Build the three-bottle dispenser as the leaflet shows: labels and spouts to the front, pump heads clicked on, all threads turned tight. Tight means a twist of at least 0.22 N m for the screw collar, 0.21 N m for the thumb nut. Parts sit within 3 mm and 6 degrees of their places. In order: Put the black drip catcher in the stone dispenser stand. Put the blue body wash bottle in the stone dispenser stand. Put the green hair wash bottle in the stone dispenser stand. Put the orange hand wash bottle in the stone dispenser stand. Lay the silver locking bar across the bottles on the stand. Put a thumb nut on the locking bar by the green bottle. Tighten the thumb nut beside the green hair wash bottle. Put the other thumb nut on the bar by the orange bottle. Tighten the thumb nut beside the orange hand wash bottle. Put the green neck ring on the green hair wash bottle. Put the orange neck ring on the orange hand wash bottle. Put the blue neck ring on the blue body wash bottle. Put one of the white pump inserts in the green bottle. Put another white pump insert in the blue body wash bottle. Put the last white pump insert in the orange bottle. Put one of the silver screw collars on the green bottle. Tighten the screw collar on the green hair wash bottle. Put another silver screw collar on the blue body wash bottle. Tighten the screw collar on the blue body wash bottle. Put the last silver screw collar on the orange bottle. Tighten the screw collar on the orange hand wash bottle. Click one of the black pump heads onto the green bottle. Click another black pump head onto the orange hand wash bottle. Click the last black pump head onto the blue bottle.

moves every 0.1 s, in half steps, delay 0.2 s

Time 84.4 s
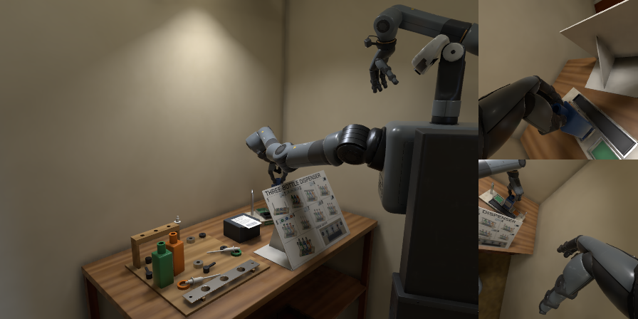C513 R640501563535592482490522597096t517487622i529606623m506607625r482607621e701478508 L552614636504600499401504483017t517469623i525435624m506436624r486457556e550567553

hold
L497500499503500498500
L495504503507500496500
L495504503507500496500
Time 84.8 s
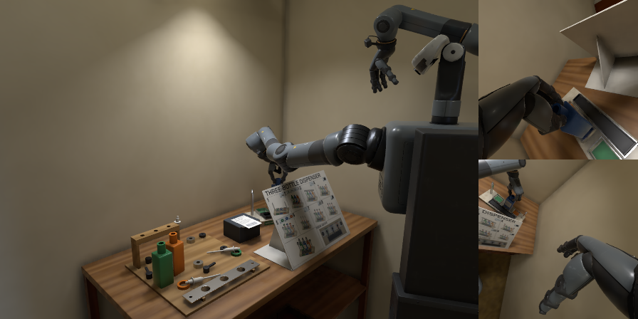C513 R640501563535592482490522597096t517487622i529606623m506607625r482607621e701478508 L551614637504600500401504483017t517469623i525435624m506436624r486457556e551566553

L497504502505500497500
L498506501
L500510500
L502508499
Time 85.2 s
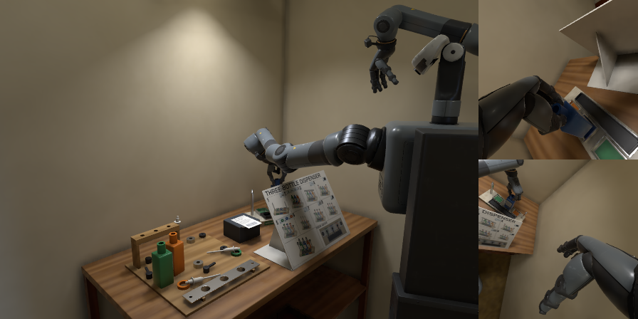C513 R640501563535592482490522597096t517487622i529606623m506607625r482607621e701478508 L550615638507600504402507483017t517469623i525435624m506436624r486457556e550567552

hold
hold
L500510500
L500520500
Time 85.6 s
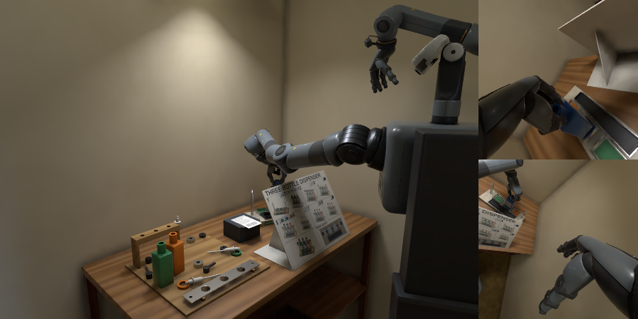C513 R640501563535592482490522597096t517487622i529606623m506607625r482607621e701478508 L551616637507600504402507483017t517469623i525435624m506436624r486457556e551567553

L502522499
Lt503471488i499518494
Lt504468486i499519493m500515493
L501522502497502499500
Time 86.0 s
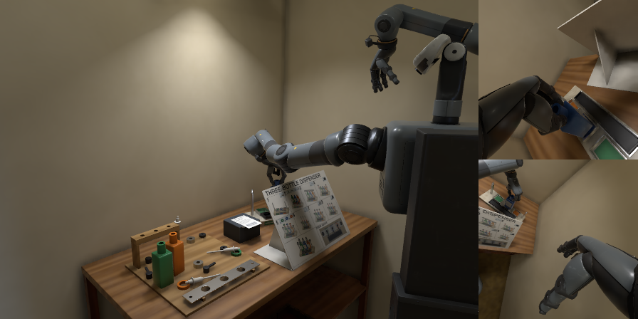C513 R641501562535592483490522597096t517487622i529606623m506607625r482607621e701478508 L550617637507600505402508483017t517469623i525435624m506437623r486457556e551567553

Lt504467486m500516493
Lt504466485i499518494
L502518499
L502504499
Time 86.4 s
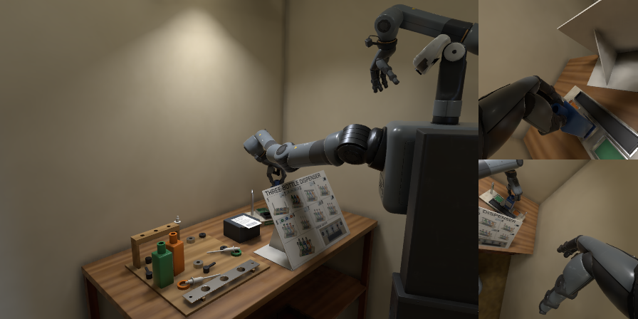C513 R641501562535592483490522597096t517487622i529606623m506607625r482607621e701478508 L550617638507600505402508484016t517469623i525435624m506437623r486457556e551567553

L501492502
L501490502
Lt504469486i499518494
hold
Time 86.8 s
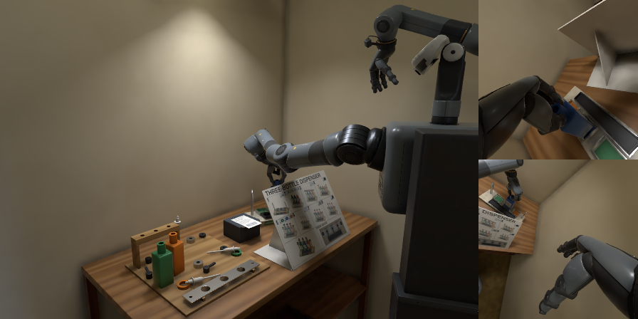C513 R640501563535592482490522597096t517487622i529606623m506607625r482607621e701478508 L550616638507600504402508484017t517468623i525435624m506436624r486457556e551567553

Lt504471487i499517494m500516493
Lt504471488m500515493
hold
Lt504472488
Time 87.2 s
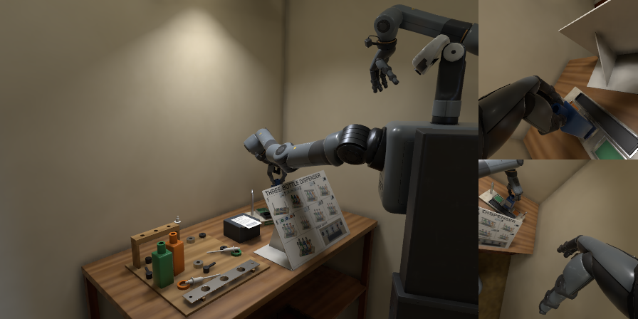C513 R641501563535592482490522597096t517487622i529606623m506607625r482607621e701478508 L551615637507600504402508484017t517468623i525435624m506436624r486457556e551567553

L500500500
hold
L500498500
hold
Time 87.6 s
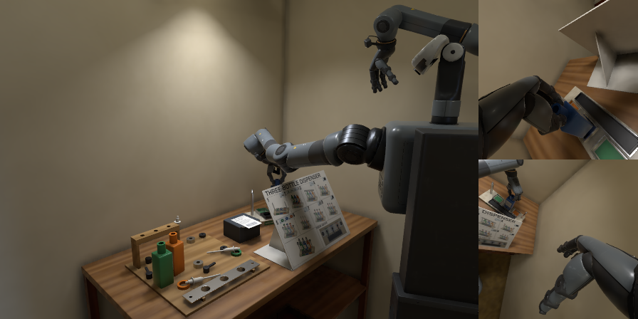C513 R640501563535592482490522597096t517487622i529606623m506607625r482607621e701478508 L550616638507600504402508484017t517469623i525435624m506436624r486457556e551567553

hold
L500502500501500497500
L501504497500502496500
L501510497
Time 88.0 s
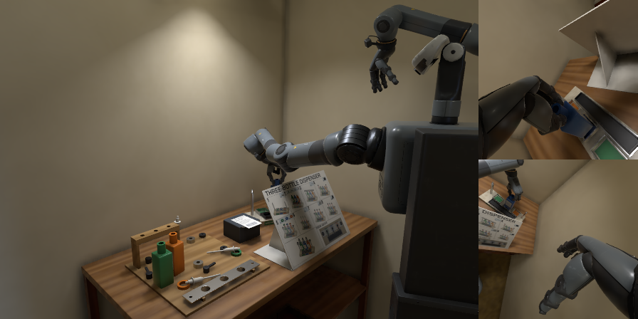C513 R640501563535592482490522597096t517487622i529606623m506607625r482607621e701478508 L550616638507600504402508484017t517469623i525435624m506436624r486457556e551566553

L501516497
L500516500
L500518500
Lt505469487m500515493
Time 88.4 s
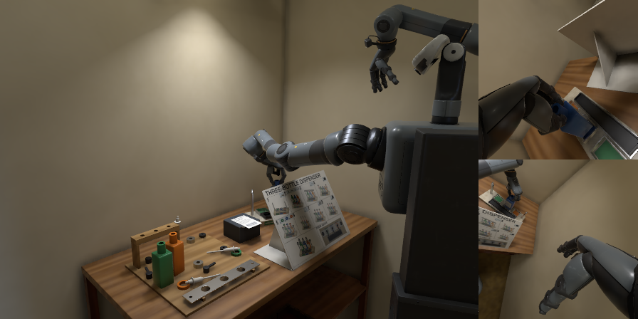C513 R640501563535592482490522597096t517487622i529606623m506607625r482607621e701478508 L550617637509599504402510485017t517469623i525435624m506437624r486457556e552566554

L500520500
Lt505468486i499517494m500516493
hold
L503520501
hold
L503516501
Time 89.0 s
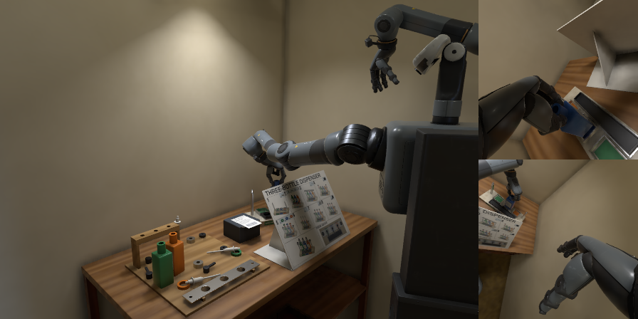C513 R640501562535592483490522597096t517487622i529606623m506607625r482607621e701478508 L550617637509599504402510485017t517469623i525435624m506437623r486457556e553565555

L500504500
L500492500
L500490500
hold
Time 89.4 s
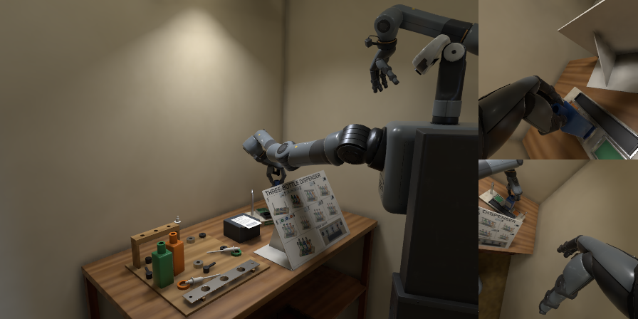C513 R640501563535592482490522597096t517487622i529606623m506607625r482607621e701478508 L550617637509600504402510485017t517469623i525435624m506437624r486457556e553566555

hold
Lt504469487m500515493
hold
hold
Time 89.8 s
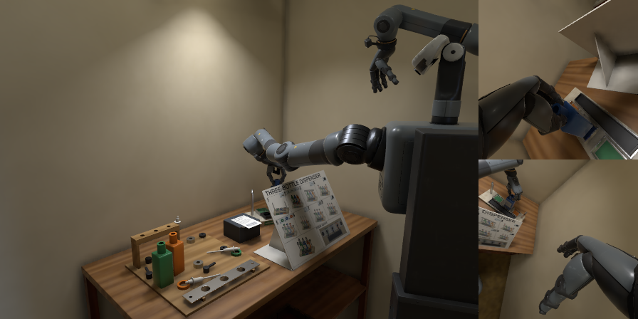C513 R641501563535592482490522597096t517487622i529606623m506607625r482607621e701478508 L550616637509600503402509485017t517469623i525435624m506437624r486457556e552566554

hold
L503500501
hold
hold
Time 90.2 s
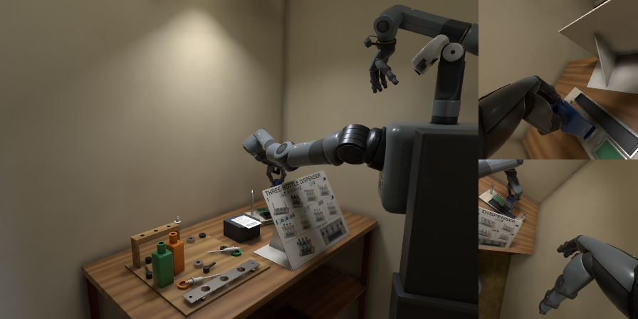C513 R640501563535592482490522597096t517487622i529606623m506607625r482607621e701478508 L550616638509600503402509485017t517469623i525435624m506437624r486457556e552566554

Lt504470488i499516495
hold
L499500498
L498500497502502499500
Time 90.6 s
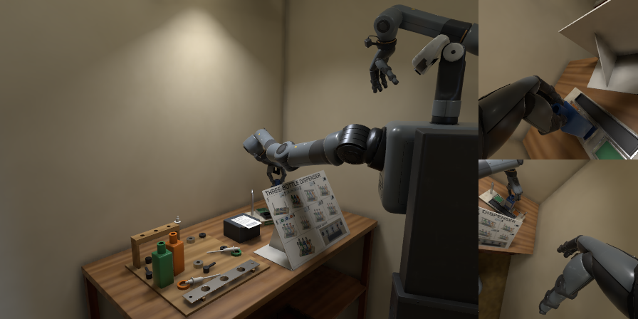C513 R640501563535592482490522597096t517487622i529606623m506607625r482607621e701478508 L551616638509600503402509485017t517469623i525435624m506437624r486457556e552566554

L500506496502502496500
L501514497t504472488
L502516499
L502516499
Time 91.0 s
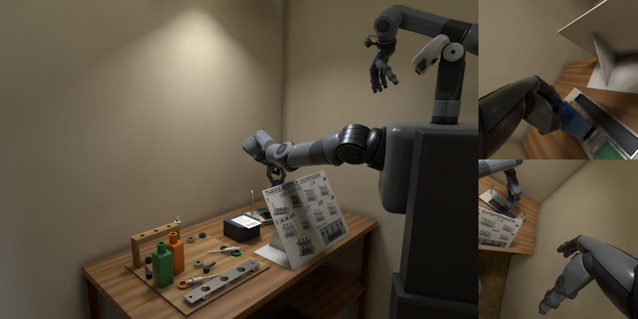C513 R640501563535592482490522597096t517487622i529606623m506607625r482607621e701478508 L550617637511599504402511486017t517469623i525435624m506437624r486457556e552566554

L502518499
hold
L501520502498500501500
Lt504470488
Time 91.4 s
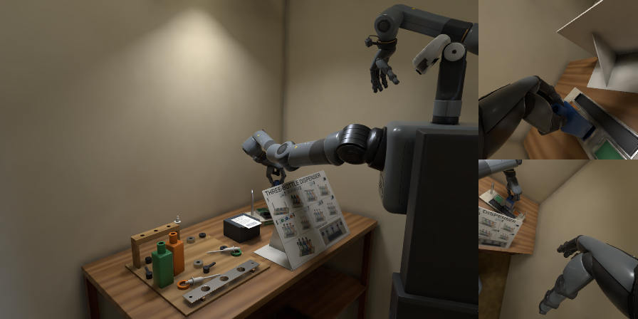C513 R640501562535592483490522597096t517487622i529606623m506607625r482607621e701478508 L550617637511599505402512486017t517469623i525435624m506437624r486457556e552566554

hold
Lt504469487
hold
L502510499
L502496499
L503490501
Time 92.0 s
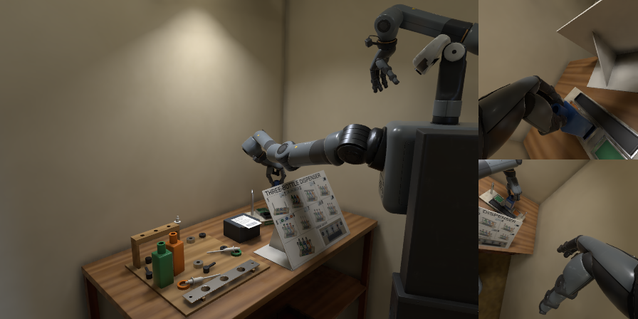C513 R640501562535592483490522597096t517487622i529606623m506607625r482607621e701478508 L550617637511599505402511486017t517469623i525436624m506437624r486457556e553566555

hold
hold
Lt504471488
hold
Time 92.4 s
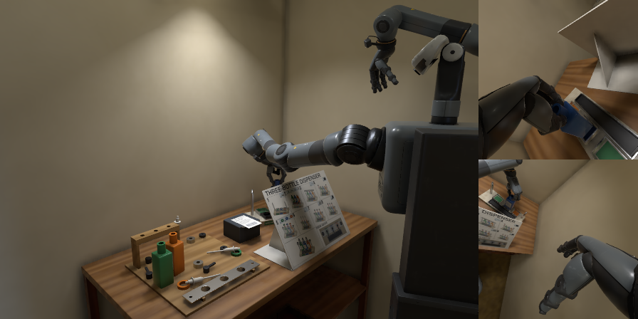C513 R640501563535592482490523597096t517487622i529606623m506607625r482607621e701478508 L550616637510599504402511486017t517469623i525435624m506437624r486457556e552566554

L497500499
hold
L501500502
L504500502501500497500
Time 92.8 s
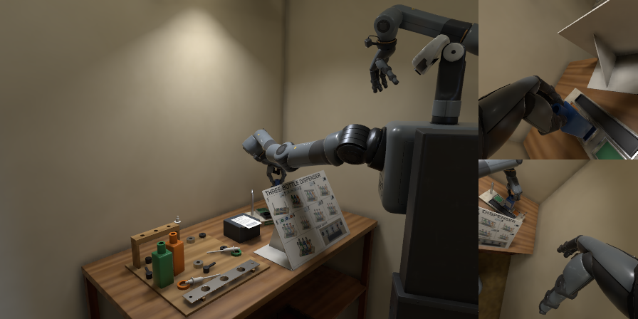C513 R640501563535592482490522597096t517487622i529606623m506607625r482607621e701478508 L550616637510599504402511486017t517469623i525435624m506437624r486457556e552566554

hold
L501500502
L499508503
L500516500
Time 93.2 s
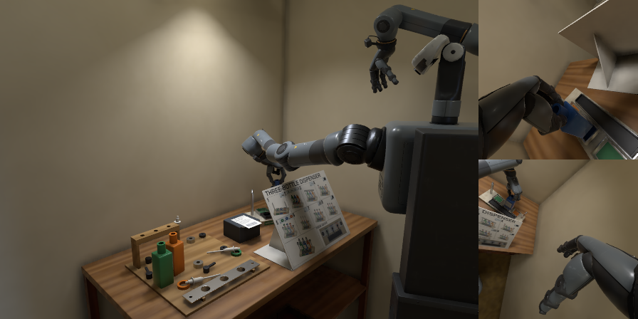C513 R640501563535592482490522597096t517487622i529606623m506607625r482607621e701478508 L550616637512599505402512486017t517469623i525435624m506437624r486457556e552566554

L499514498
L499516498
L501518502
L503518501
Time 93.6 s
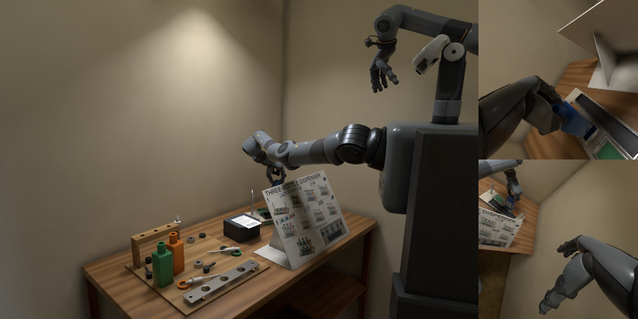C513 R640501562535592483490522597096t517487622i529606623m506607625r482607621e701478508 L550617638512599505402512486017t517469623i525435624m506437624r486457556e553565555

hold
L500518500
hold
hold
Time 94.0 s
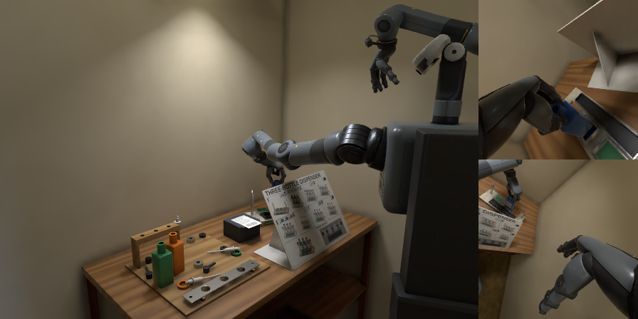C513 R640501562535592483490522597096t517487622i529606623m506607625r482607621e701478508 L550617638512599506402513486017t517469623i525435624m506437624r486457556e553565556

L503504501
L502492499
L500490500
hold
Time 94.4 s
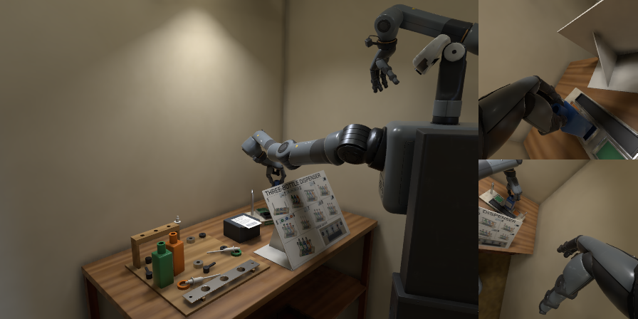C513 R641501562535592483490522597096t517487622i529606623m506607625r482607621e701478508 L550617638512599505402512486017t517469623i525435624m506437624r486457556e553565555

hold
hold
hold
hold
